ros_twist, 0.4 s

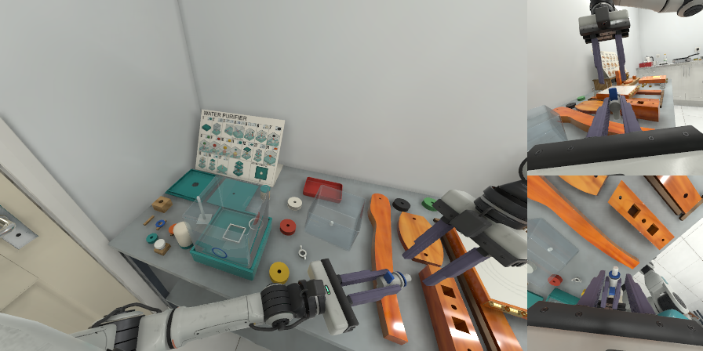R 454 -219 179, -16 27 -95, -86 -50 0, 46. L 425 -170 130, 50 -87 -1, -87 -50 0, 23. Base. Head 20 38. Camera 151 29 585, 74 27 -62, 34 -94 0

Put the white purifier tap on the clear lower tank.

right_twist: {linear: {x: 0.000, y: 0.001, z: 0.117}, angular: {x: 0.00, y: 0.00, z: 0.00}}
right_gripper: {position: 0.046}
left_twist: {linear: {x: -0.085, y: 0.096, z: -0.016}, angular: {x: 0.00, y: 0.00, z: 0.00}}
left_gripper: {position: 0.000}
cmd_vel: {linear: {x: 0.000, y: 0.000}, angular: {z: 0.000}}
head: {pan: 0.00, tilt: 0.00}
